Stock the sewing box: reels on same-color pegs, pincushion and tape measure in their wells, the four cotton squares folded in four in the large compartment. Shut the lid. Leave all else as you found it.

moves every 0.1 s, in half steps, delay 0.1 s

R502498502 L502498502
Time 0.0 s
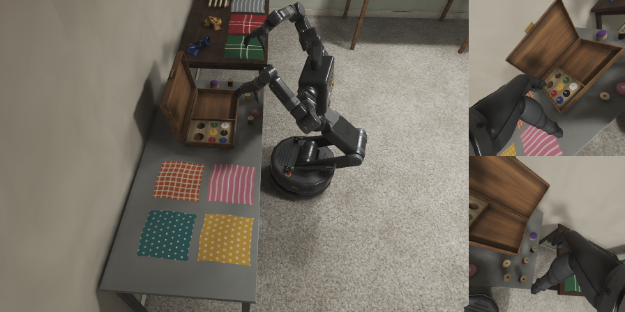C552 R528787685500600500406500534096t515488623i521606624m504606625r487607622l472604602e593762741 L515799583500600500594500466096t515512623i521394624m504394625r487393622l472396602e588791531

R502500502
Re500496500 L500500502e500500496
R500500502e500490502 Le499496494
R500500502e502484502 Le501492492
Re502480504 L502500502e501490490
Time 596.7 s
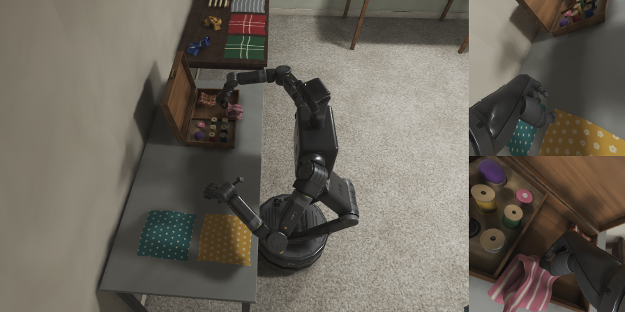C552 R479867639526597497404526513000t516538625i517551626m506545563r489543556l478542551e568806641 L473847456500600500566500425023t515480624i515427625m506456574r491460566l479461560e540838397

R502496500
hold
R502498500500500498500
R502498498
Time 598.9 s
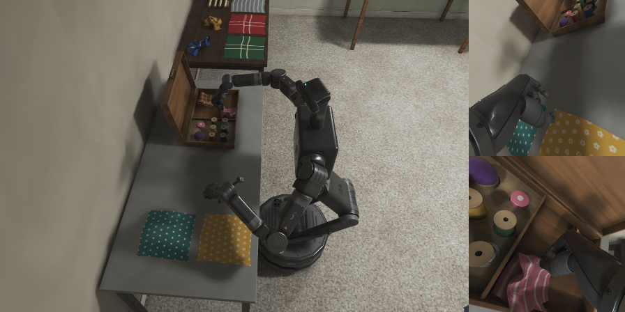C552 R471871639526597496404526514000t516538625i517551626m506545563r489543556l478542551e560810637 L473847456500600500566500425023t515480624i515427625m506456574r491460566l479461560e540838397

R472512499
R472510499
R470510501502500502500
R470508501502500504500
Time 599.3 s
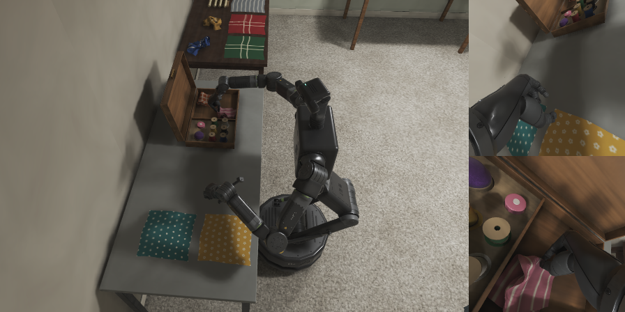C552 R465874640525597496404525514000t516538625i517551626m506545563r489543556l478542551e554812633 L473847456500600500566500425023t515480624i515427625m506456574r491460566l479461560e540838397

R470508499
R472506499500500504500
R472504499501498506500
R472502501501498506500
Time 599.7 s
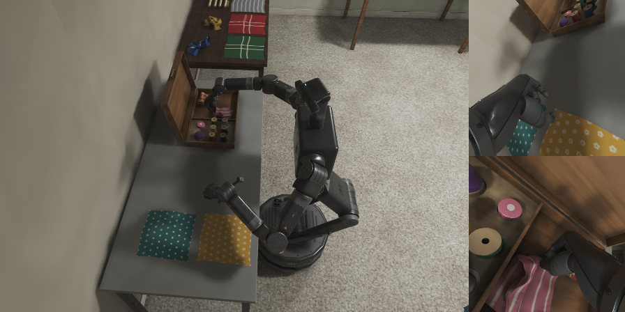C552 R458876640522597497404522514000t516538625i517551626m506545563r489543556l478542551e548814630 L473847456500600500566500425023t515480624i515427625m506456574r491460566l479461560e540838397

R472500501501498506500
R472500499501500506500
R470500499501500508500
R472500501503500508500
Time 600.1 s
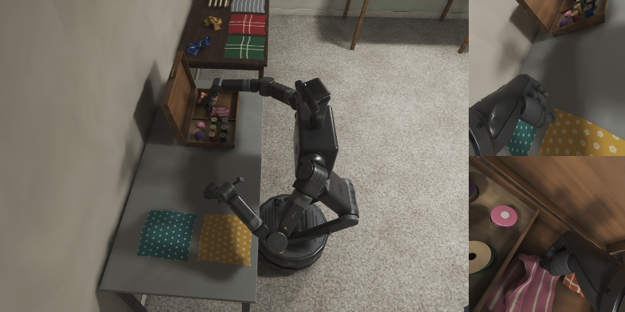C552 R451877640518598497402518513000t516538625i517551626m506545563r489543556l478542551e543815626 L473847456500600500566500425023t515480624i515427625m506456574r491460566l479461560e540838397

R474500498503498508500
R476500498503498508500
R476500500501500510500
R476500500501500510500
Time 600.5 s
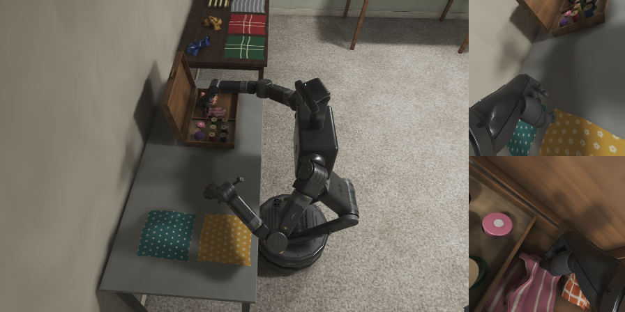C552 R446877640513599498402513512000t516538625i517551626m506545563r489543556l478542551e539816623 L473847456500600500566500425023t515480624i515427625m506456574r491460566l479461560e540838397

R478498500501500510500
R480498500501500510500
R482498500501500508500
R490500499501500506500
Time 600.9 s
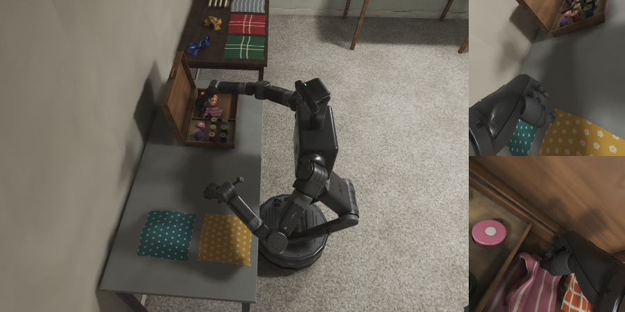C552 R441878640507600499401507512000t516538625i517551626m506545563r489543556l478542551e537817620 L473847456500600500566500425023t515480624i515427625m506456574r491460566l479461560e540838397

R494498499
hold
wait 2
Rt502527488i505474487m500500501r500499501l500500501
Rt501513494i502489495m500499505r501498503l501498502
